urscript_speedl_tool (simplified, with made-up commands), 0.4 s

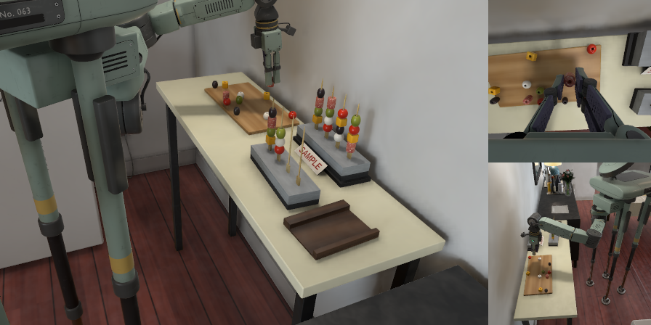R 96 465 1249, 13 99 5, 34 0 -94, 19. Base. Camera 598, 2 53 85, 100 -4 0

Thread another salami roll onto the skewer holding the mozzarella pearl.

speedl(in_tool([-0.060, 0.182, -0.133, 0.00, 0.00, 0.00]), a=5)
rq_move(215)
set_base([0.000, 0.000, 0.000])
